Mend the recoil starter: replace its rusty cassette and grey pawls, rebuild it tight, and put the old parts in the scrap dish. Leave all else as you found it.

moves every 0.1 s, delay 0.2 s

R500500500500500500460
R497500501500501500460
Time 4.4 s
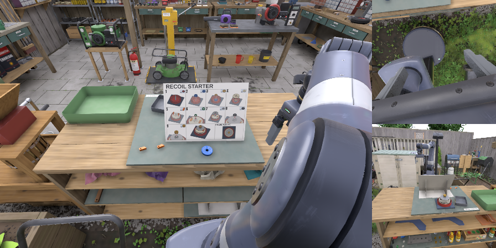C544 R574591328500600500598500521110e525527259

R491500503500502500460
R480500507500503500460
R468500511500506500460
R459501515500508500460
R453501517500510501464
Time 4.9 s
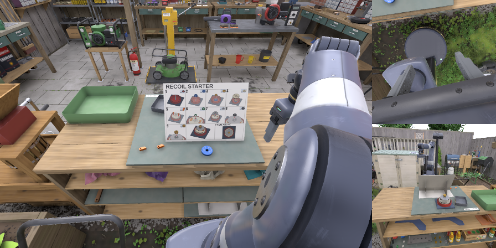C544 R567591330500600500598500517074e524528257

R451502518500511501500
R449503518500512501500
R449504518500512501500
R450505519501512501500
R451506519501513500500
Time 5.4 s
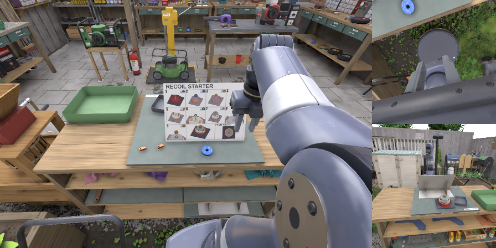C544 R542593339500600499600500498034e528528255

R450507518500514501500
R450508518500514501500
R451509519500514501500
R450511519500514501500
R451513518501514501500
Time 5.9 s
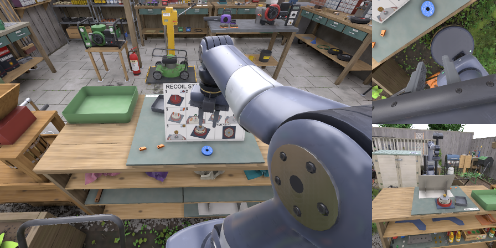C544 R515596349501600500596499473034e531527265

R451514518501514501500
R452516518500514501500
R453519518500515501500
R454521517500515501500
R455523516500514501500
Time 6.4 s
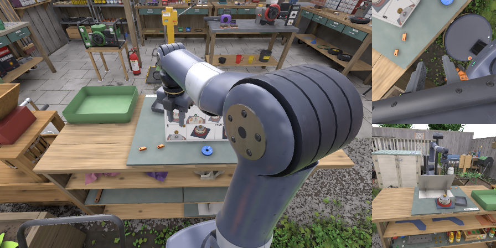C544 R488604358501600500586499449034e524528281

R456526516501514501500
R459529516501514500500
R461532515500513500500
R463535514500513501500
R466537512501512501500
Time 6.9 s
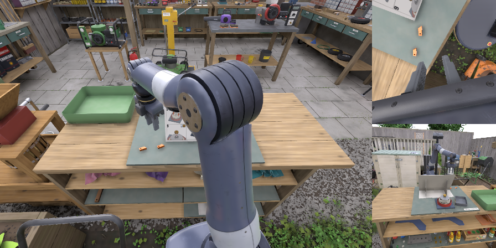C544 R464618367501600500570499428034e511534297

R469541512501512501500
R473543511500512501500
R477544509500511501500
R482543506501510500500
R487538504501508500500
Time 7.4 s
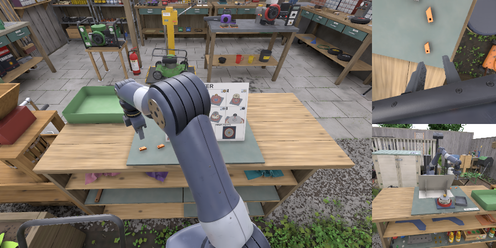C544 R447640373500600499551499414034e496546311

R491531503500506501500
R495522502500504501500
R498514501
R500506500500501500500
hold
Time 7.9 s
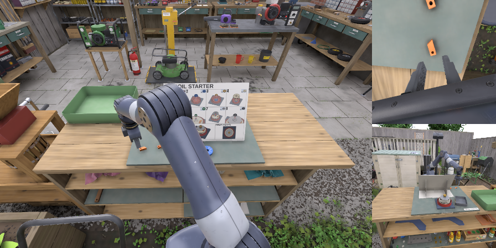C544 R441658375500600500541500409034e488556318

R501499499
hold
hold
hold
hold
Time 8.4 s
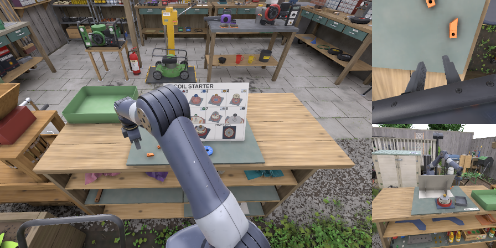C544 R441659375500600500540500408034e487557319

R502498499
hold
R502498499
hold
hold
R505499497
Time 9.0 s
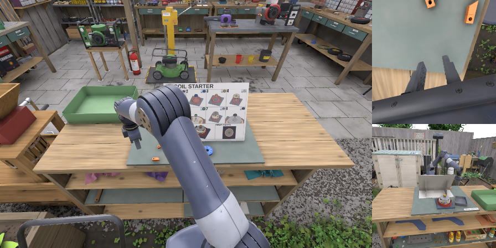C544 R441658375500600500540500408034e488557318

R509499493
R517498487501500501500
R524498482
R527498479500500500500
R527499479
R524499482
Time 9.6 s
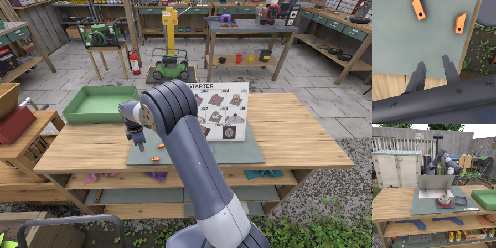C544 R448658370499600501540501408034e492551315

R519499485
R513499490
R508500494
R504500497
hold
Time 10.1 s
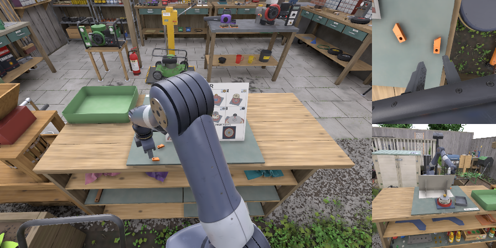C544 R458658362500600500540500408034e498545310

hold
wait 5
R504501500500504500500
R508503500500508500500
R510505500500512500500
R509507500500515500500
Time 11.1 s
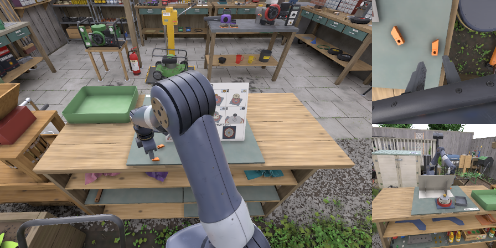C544 R459658361500600500538500408034e498544309

R507509500500516500500
R505511500500516500500
R503513499500512500500
R502513499500507500492
R501511499
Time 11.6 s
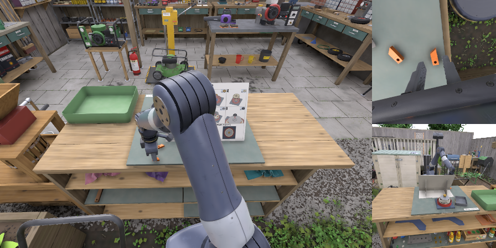C544 R463663361500600500512500401034e498545311

R501507500
hold
hold
R501499499501500500474
hold
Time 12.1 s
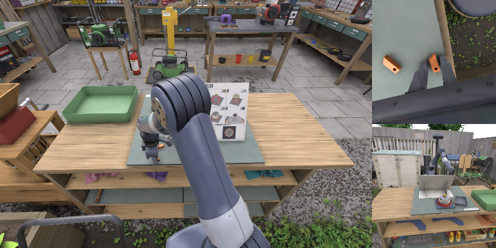C544 R463668361500600500506500400026e497547314

hold
hold
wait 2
R501493500500499501500
R501486501500497501500
R499478505500492500500
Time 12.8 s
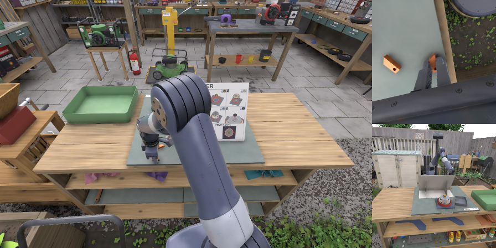C544 R463668361500600501506501400012e497547313

R496472510500486500500
R493472515500483500500
R491476520500482500500
R491481522500482500500
R490484523500482500500
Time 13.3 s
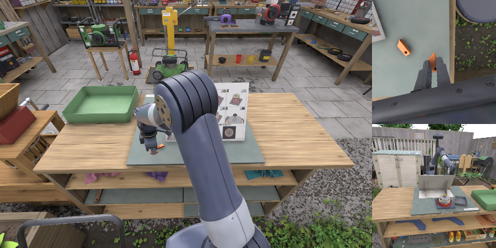C544 R461656366500600501525501403012e499545311

R490487522500482500500
R490489523500482500500
R491491523500482500500
R490493523500482500500
R490495523500482500500
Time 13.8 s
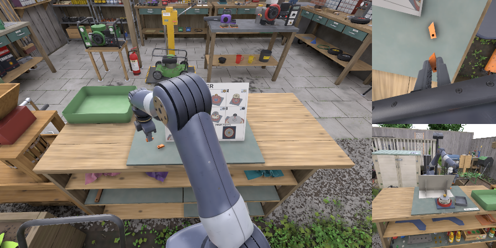C544 R456648378500600500556500417012e497549316

R490497523501483500500
R490498523501482500500
R490500523500482500500
R490502524500482501500
R490504524500482501500
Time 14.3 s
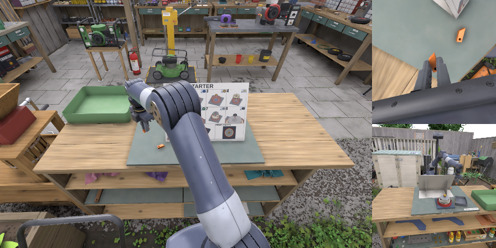C544 R450646391500600500580500440012e493558324

R490507523501483500500
R490511523501482500500
R491515521500482500500
R492519519500482500500
R493524515501483500500
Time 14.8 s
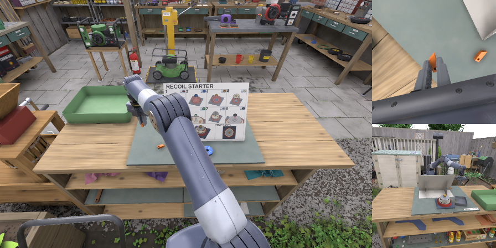C544 R444650404500600500596500470012e488573333

R495527512501483501500
R498526507500486501500
R500521503500490500500
R500514500
R500508499500498500500
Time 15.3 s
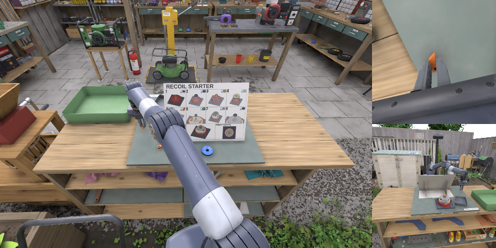C544 R440663412500600500600500501012e485591340

R501504499
hold
hold
hold
hold
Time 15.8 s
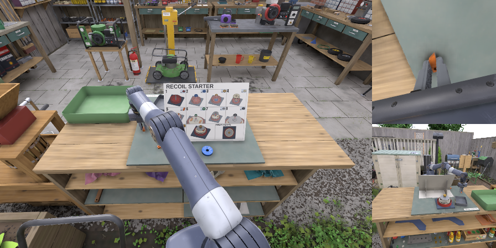C544 R440668412500600500600500506012e484594341

hold
R501498499
hold
hold
hold
R501499499500500500512
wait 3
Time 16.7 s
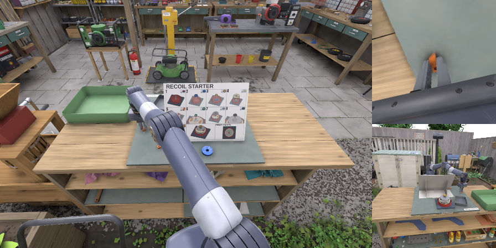C544 R440668412500600500600500506017e484594341

R502495500
R502490500
R503481498501503500510
R504473494502510499500
R507470490502515497500
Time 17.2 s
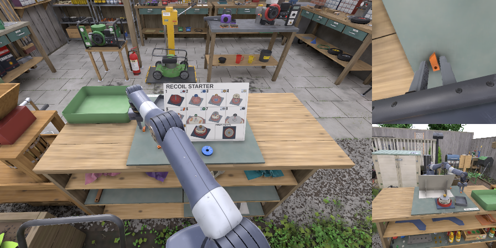C544 R440666412500600500600500506024e484593341

R511473487502517497500
R513478484502517497500
R515481481502517497500
R515485480503517497500
R516489480503517497500
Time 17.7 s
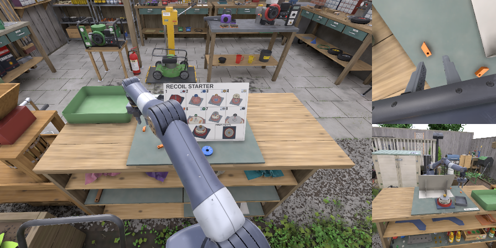C544 R444653407505600503598496481034e486577335

R516492479503518497500
R516494478503518498500
R516496479504517498500
R516498479504517497500
R516501478504517497500
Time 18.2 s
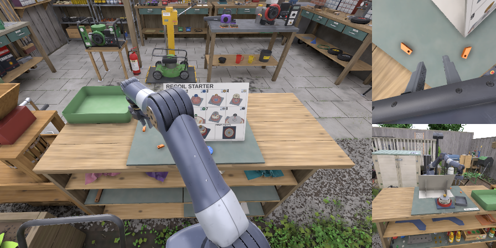C544 R452647396511599506586493449034e490562326

R516504478504517498500
R516508479505517498500
R516513480505517498500
R513518483505516499500
R510521487505514499500
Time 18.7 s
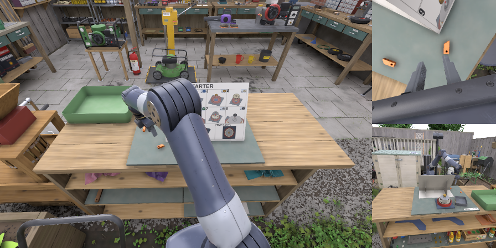C544 R460649385518598510565495424034e493553318

R506519492503511499500
R504513497502507499500
R502507499501504500500
R501502499
hold
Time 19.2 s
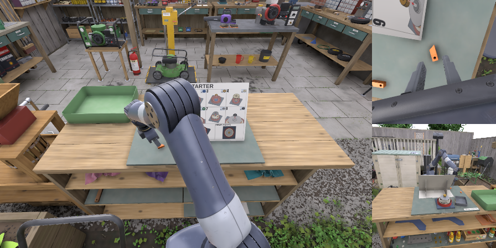C544 R464659379523597512546500411034e492552317

hold
R506502502
R510505504
R510512504500499500500
R507517503500499500492
R504515501
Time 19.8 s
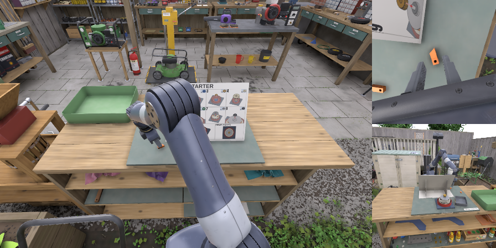C544 R466661380523597512545500411034e493553318

R501509500
hold
hold
hold
R501499499501500500474
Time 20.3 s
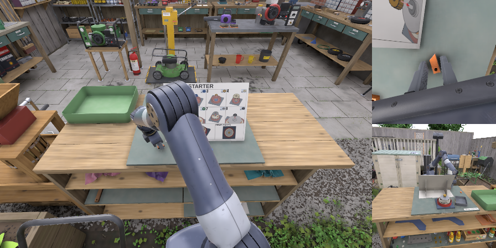C544 R468667381523597512546500411026e492556321

hold
hold
hold
hold
hold
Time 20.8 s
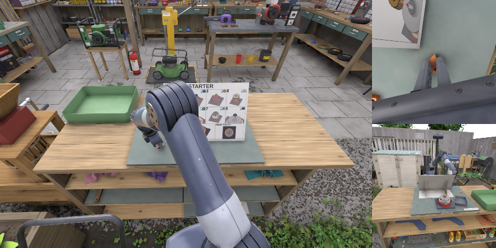C544 R468667381523597512546500411012e492556321

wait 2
R501493500
R501487500499499500500
R497484503498494498500
R494485507496489496500
R491490511495486496500
R491496513496484497500
R492498515498483499500
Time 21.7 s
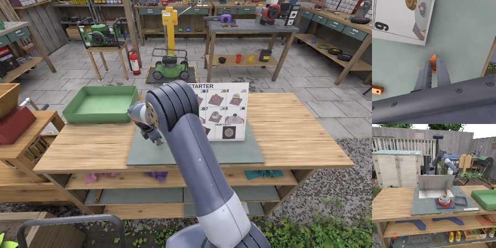C544 R466662383525596511553496415012e492555320

R493496517499484501500
R493493521501485504500
R491491524503485507500
R484491529504487508500
R477492535502489508500
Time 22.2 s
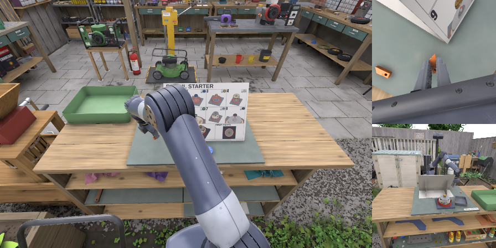C544 R461659392521597515576493435012e490559323

R473497538499491506500
R474501540498493503500
R485505540499492501500
R498507539501490499500
R511509536503489498500
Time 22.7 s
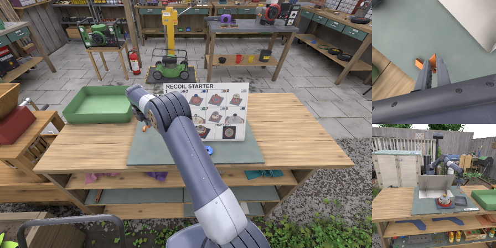C544 R449657411507598518587503451012e488572333

R518511529505490497500
R517512520504492497500
R512513512503495498500
R506512505
R503507501501499500500
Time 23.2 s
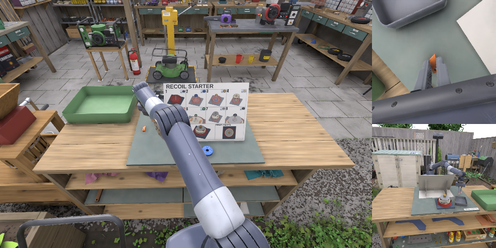C544 R453663428508597523595500468012e488588342

R501503499
hold
hold
R501499499500500500512
hold
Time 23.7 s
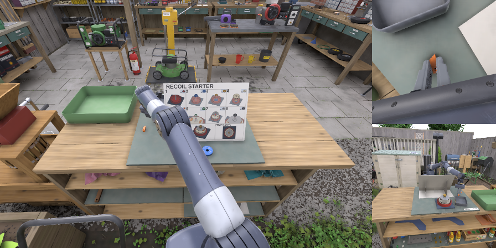C544 R455667430508596525595500470012e489589342

hold
hold
hold
R501494499
R501488498
R499487492
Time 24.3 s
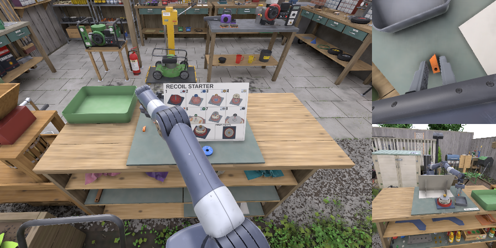C544 R455667430508596525595500470024e489589342

R497489483499500500540
R494490469498499500540
R492490457498498501540
R491491448498497501533
R493492445497498500500
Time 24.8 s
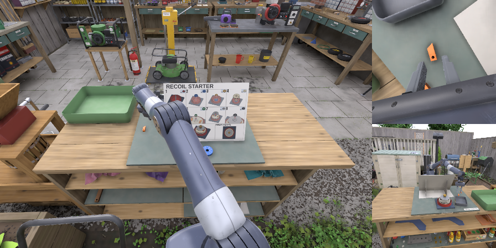C544 R453662422508597524595499470036e489580338

R496493443497498500500
R499493443497497500500
R504493443496497500500
R508493443496497500500
R515493445496497501500
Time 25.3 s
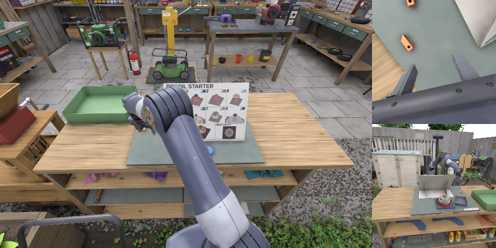C544 R449658394506598520597499475069e489558322

R522493448496497501500
R531494454496497501500
R539495461496497500500
R548496471496497500500
R553497482496496500500
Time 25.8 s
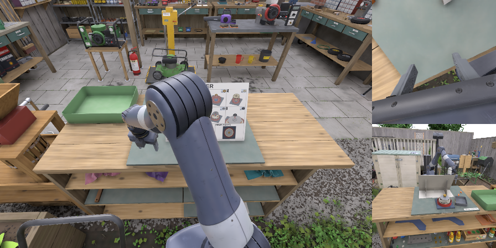C544 R458655366504599515598499481069e498543306

R556498493496496501500
R556499501496497501500
R555500508497497500500
R554501513497497500500
R553503518497497500500
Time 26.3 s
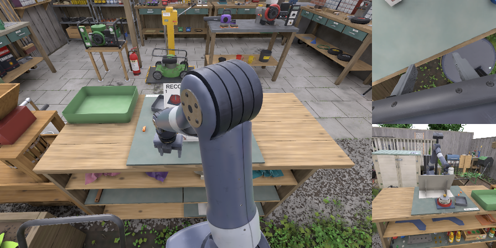C544 R486653357502600508599499488069e513535300

R552504521497497500500
R549505522498498500500
R544507522498498500500
R536509520498498500500
R528509517
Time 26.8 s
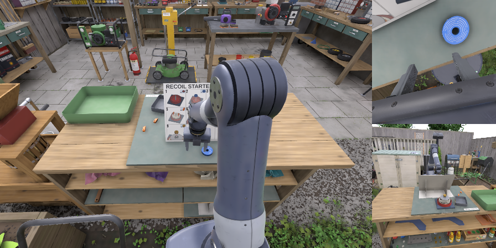C544 R514655367500600503600500493069e523536306

R517508510500499500500
R508507505
R503504502500500499500
hold
R500500499
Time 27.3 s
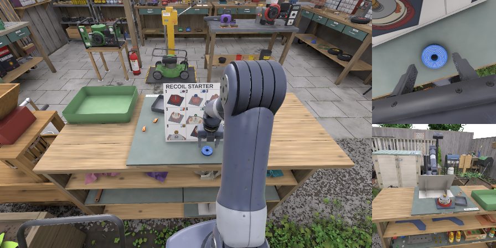C544 R526660374499600500600501495069e529540314

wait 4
R500500500
hold
hold
hold
R500504498
R499509497
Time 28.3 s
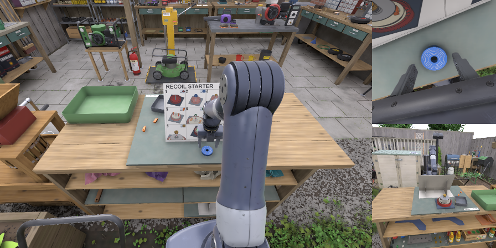C544 R527661374500600500600500495069e528541315

R499514497
R500515498
R500512499
R500507499
hold
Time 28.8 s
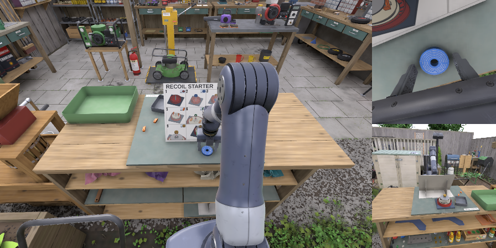C544 R526667373500600500600500495069e528543318

R501500499
R501500499500500500460
R501500499500500500460
R500500500500500500460
R500499500500500501460
